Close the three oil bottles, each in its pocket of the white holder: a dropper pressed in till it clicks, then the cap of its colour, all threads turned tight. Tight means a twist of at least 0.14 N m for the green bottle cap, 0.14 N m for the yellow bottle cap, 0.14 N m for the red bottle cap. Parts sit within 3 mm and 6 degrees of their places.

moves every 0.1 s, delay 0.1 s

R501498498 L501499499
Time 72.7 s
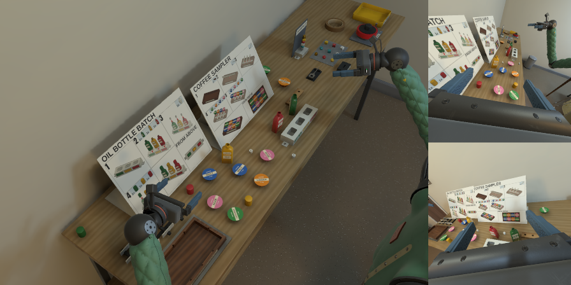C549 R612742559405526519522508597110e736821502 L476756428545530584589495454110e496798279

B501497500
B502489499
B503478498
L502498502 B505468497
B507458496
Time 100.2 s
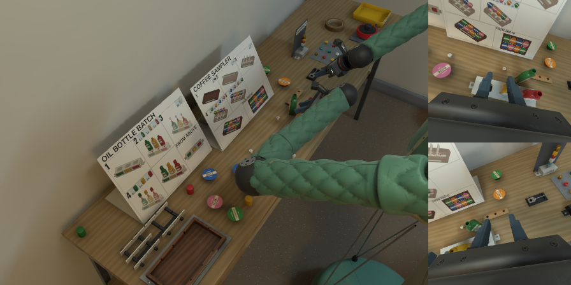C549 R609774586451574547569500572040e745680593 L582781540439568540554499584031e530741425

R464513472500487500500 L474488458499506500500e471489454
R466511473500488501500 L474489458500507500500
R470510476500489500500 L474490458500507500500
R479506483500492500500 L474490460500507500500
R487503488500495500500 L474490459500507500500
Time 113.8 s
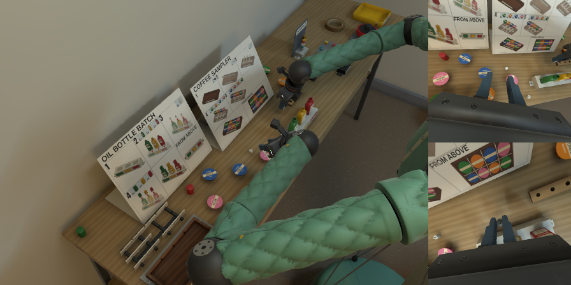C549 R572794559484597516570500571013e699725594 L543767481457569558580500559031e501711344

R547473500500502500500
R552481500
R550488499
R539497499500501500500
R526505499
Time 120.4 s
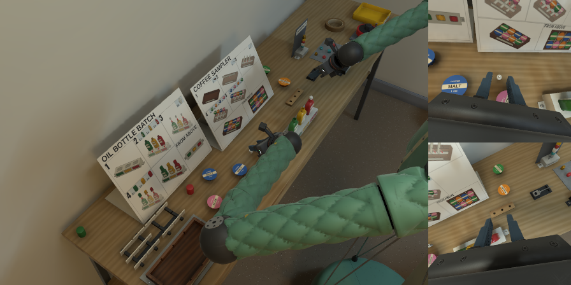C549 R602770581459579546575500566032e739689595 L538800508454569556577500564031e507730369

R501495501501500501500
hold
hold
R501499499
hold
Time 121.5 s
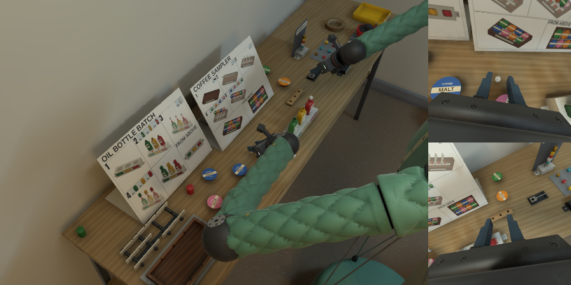C549 R603768583457576548575500566032e741687595 L537805510454569556577500564031e508732371

L496516505
L498511503
L499505500
L500501499
hold
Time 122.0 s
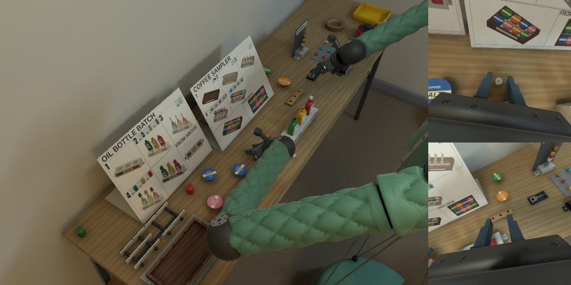C549 R603768583457576548575500566032e741687595 L535812513454569555577500564031e510735373

L500498499500500500468
hold
hold
hold
hold
hold
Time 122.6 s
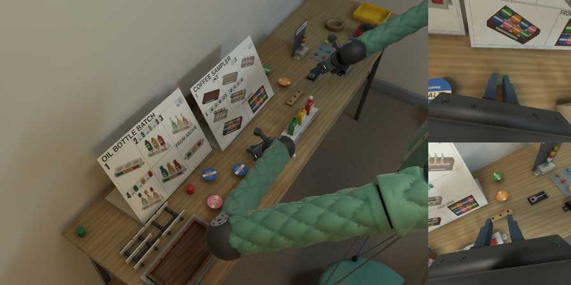C549 R603768583457576548575500566032e741687595 L535812513454569555577500564013e510735373

L500497499
L501490499501501500500
L504481500500502500500
L513473503500505500500
L524469507500507500500
L534469510500507500500
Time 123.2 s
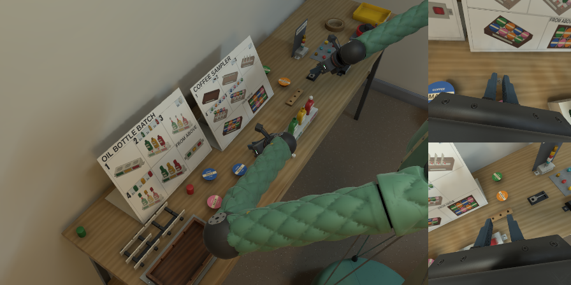C549 R603768583457576548575500566032e741687595 L537805514456569557579500561013e508732373

L541472512500507500500
L543476513500506500500
L544478514500506500500
L544480514500507500500
L545479513500507500500
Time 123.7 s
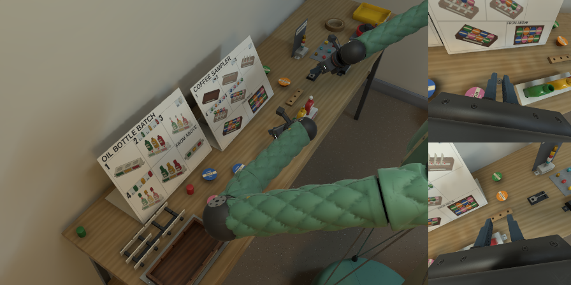C549 R603768584457576548575500566032e741687595 L556792520462569562585500552013e508729385

L543480512501507500500
L537483510501506500500
L528487508500504500500
L517491505500503500500
L508494502
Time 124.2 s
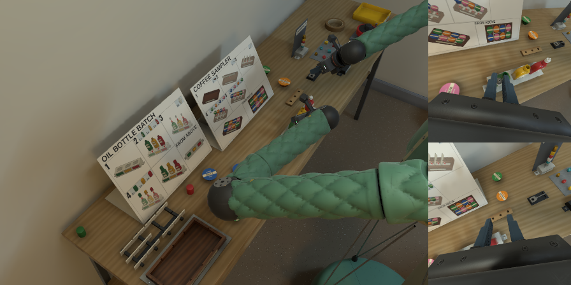C549 R603768583457576548575500566032e740687595 L579783528470569566591500541013e511729399

L502497499
hold
hold
hold
hold
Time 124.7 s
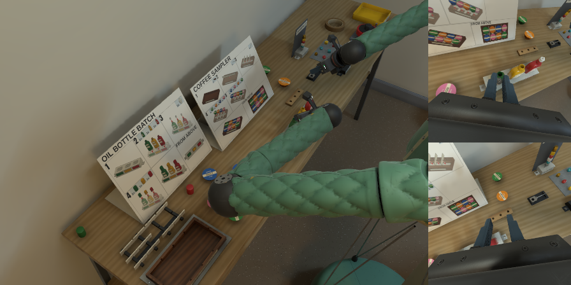C549 R603768583457576548575500566032e740687595 L581781529471569567592500540013e511728400

hold
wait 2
L498499507
L495501516
L496504515500499500500
L498506509
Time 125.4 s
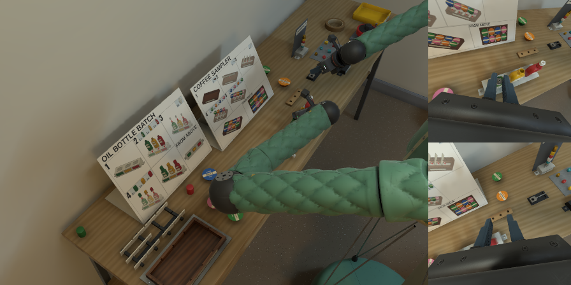C549 R603768583457576548575500566032e740687595 L579782533471569566592500540013e512728403

L499506503
L500505499
L500506498
L500507498
L500507499
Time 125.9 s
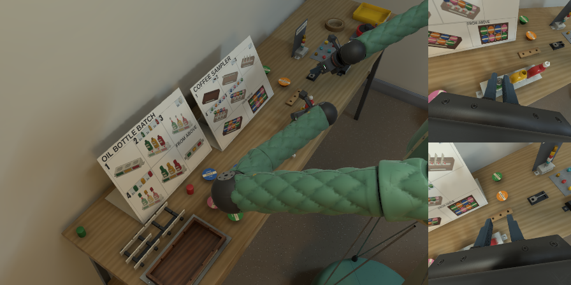C549 R603768583457576548575500566032e740687595 L579786535471569566591500540013e513730404

L501508499
L500508499
hold
L500503499
L500499499
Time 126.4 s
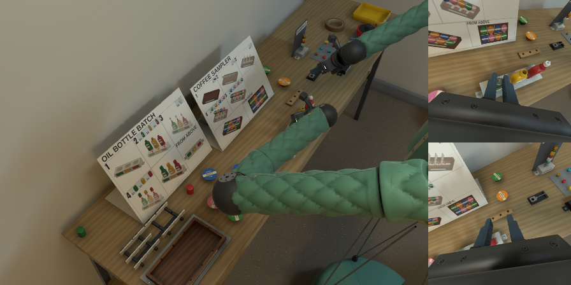C549 R603768583457576548575500566032e740687595 L579787535470568567591500540013e514731404

L500495499
L500491498
L501489498
L501492498
L501495498
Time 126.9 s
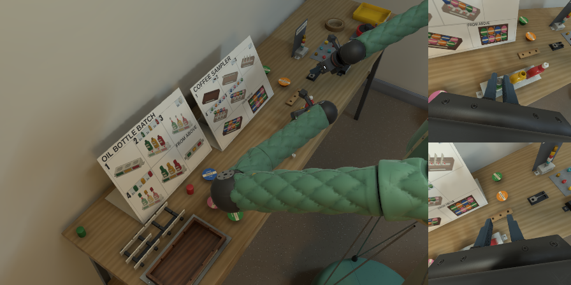C549 R603768584457576548575500566032e740687595 L579784535471569566591500540013e513729404

hold
hold
hold
L501502499
L501505498
L500506498
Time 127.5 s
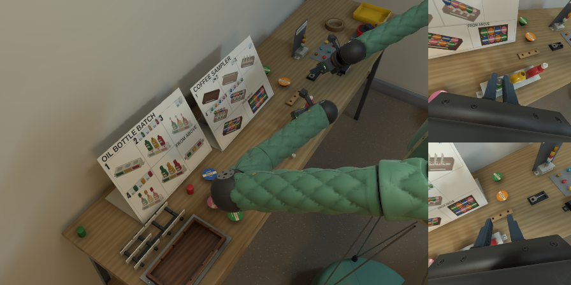C549 R603768584457576548575500566032e740687595 L579784535471569566591500540013e513729404

L500504498
L500501499
L500500499500500500519
hold
hold
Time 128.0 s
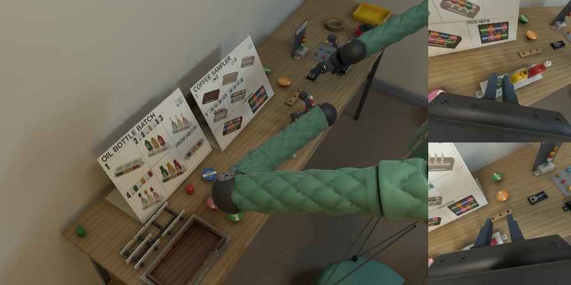C549 R603768583457576548575500566032e740687595 L579787535471569566591500540013e513730404

hold
L501497499
L501490498
R500499497 L499482498499499500500
R497502487501498500500 L494478494496494498500
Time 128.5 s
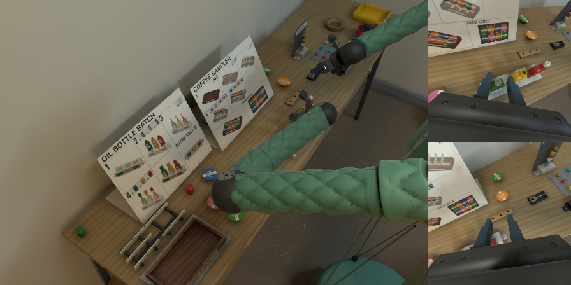C549 R603768583457576548575500566032e740687595 L579785535471569566591500540032e513730404

R493505475501497500500 L487480489493489496512
R489509462500495500500 L475488481492487496500
R486512454500494500500 L464495474492487495500
R485513449500493500500 L458501470493488495500
R485513450500493500500 L457506469493489495500
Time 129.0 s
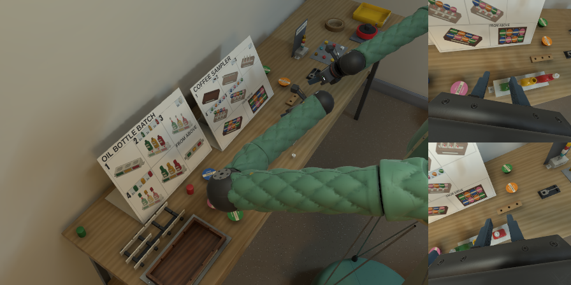C549 R600771571455576546571500570032e734699595 L570778529465577553584500555043e509724400

R486513451500493500500 L457509469494488495500
R486514449500493500500e471540495 L457510469493487495500
R486513450500494500500 L458510470493487494500
R486513451500494500500 L458510470494488493500
R486514449500493500500 L457511469494487493500
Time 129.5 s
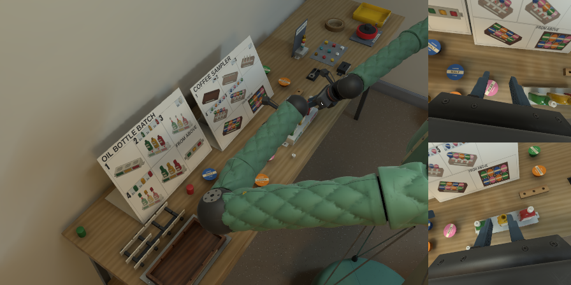C549 R591780542449576539561500579032e720720592 L544783511464587533567500574044e504722383

R486513450500493500500 L458510470495487493500
R486515452500494500500 L459510470495488493500
R487519452500494500500 L458510469495487493500
R488525457500493500500 L459510469496487492500
R490529464500492500500 L460510470496488492500
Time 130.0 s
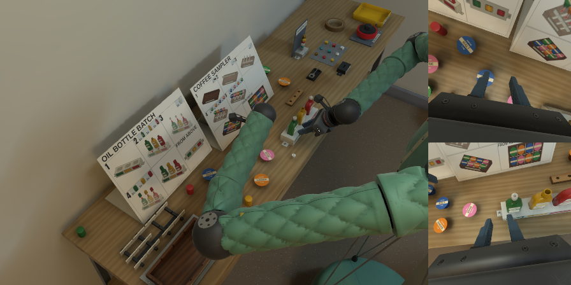C549 R583789515445576533551500586032e704743584 L521790495471594516548500588044e503721366

R494528476500493501500 L459509471496488492500
R498522488500495501500 L459509471497487492500
R500512496500497500500 L459509471497487492500
R500502499 L460509471498488492500
L459509471498487491500
